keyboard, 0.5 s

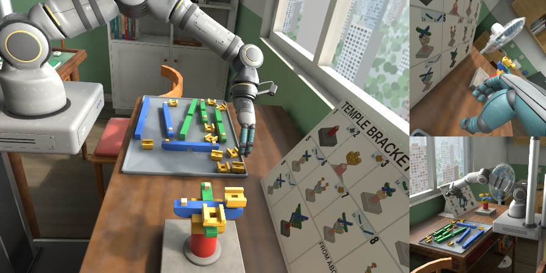R 129 371 592, -1 100 -9, -6 -9 -99, 41, tips 13 13 105, 20 66 105, 5 66 106. Base. Camera 493, 5 51 86, 100 -10 0

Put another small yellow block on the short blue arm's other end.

> d9 f44 w42 x1
